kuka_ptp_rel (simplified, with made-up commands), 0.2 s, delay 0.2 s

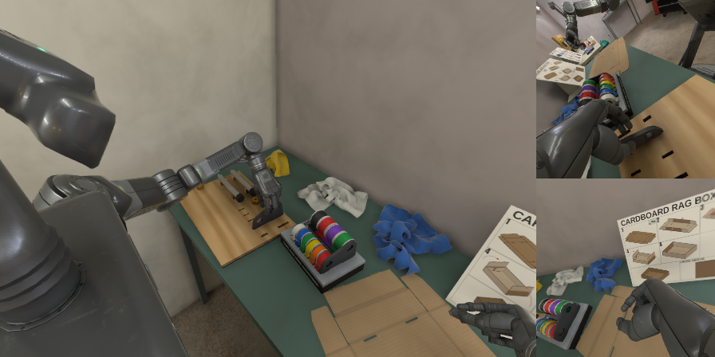R joints 30 45 -16 96 74 -68 49, 520 -236 210, -5 78 -62, 95 -14 -26, 3, tips 15 33 124, 16 60 125, 6 44 74, -10 40 66, -21 39 60. L joints 43 39 -23 63 81 -99 -89, 480 338 92, -1 1 -100, 6 100 1, 20, tips 15 -30 124, 24 -64 125, 6 -64 125, -10 -40 66, -21 -40 59. Torso joints 379. Base. Camera 71 -235 741, 48 64 -60, 79 -61 -3

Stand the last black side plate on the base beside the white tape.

L: PTP_REL {A1 -0.04, A2 -0.06, A3 -0.01, A4 -0.11, A5 -0.06, A6 0.09, A7 -0.10}
L: GRIP(19.7)
